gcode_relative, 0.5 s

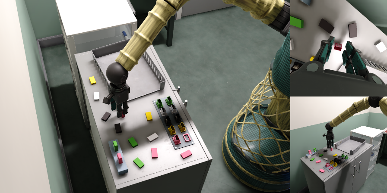R 890 -400 62, 1 0 -100, -10 -100 0, 36. Base. Camera 1398 350 1264, -41 -47 -78, -77 64 2

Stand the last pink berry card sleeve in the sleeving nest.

G91 G1 X-0.1 Y-0.4 Z-23.1
